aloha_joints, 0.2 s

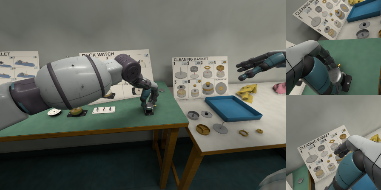R joints 7 46 90 133 70 -91 73, 381 -669 233, 74 28 -62, 37 -93 2, 119, tips 21 -14 152, 30 130 154, 6 130 155. L joints 125 2 -86 91 79 -58 17, 630 -368 46, 1 -1 -100, -26 96 -1, 45, tips 22 -25 153, 30 -90 155, 5 -90 154. Torso joints 289. Camera 248 -53 401, 69 -50 -52, -59 -81 0
[2.189, 0.034, -1.498, 1.590, 1.385, -1.007, 0.296, 0.38, 0.022, -0.025, 0.153, 0.030, -0.090, 0.155, 0.005, -0.090, 0.154, 0.114, 0.801, 1.569, 2.314, 1.224, -1.583, 1.274, 1.00, 0.021, -0.014, 0.152, 0.030, 0.130, 0.154, 0.006, 0.130, 0.155, 0.289]

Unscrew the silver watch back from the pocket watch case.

[2.194, 0.029, -1.499, 1.619, 1.281, -1.045, 0.484, 0.25, 0.022, -0.039, 0.151, 0.030, -0.082, 0.153, 0.006, -0.085, 0.153, 0.114, 0.804, 1.571, 2.312, 1.226, -1.585, 1.275, 1.00, 0.021, -0.014, 0.152, 0.030, 0.130, 0.154, 0.006, 0.130, 0.155, 0.287]
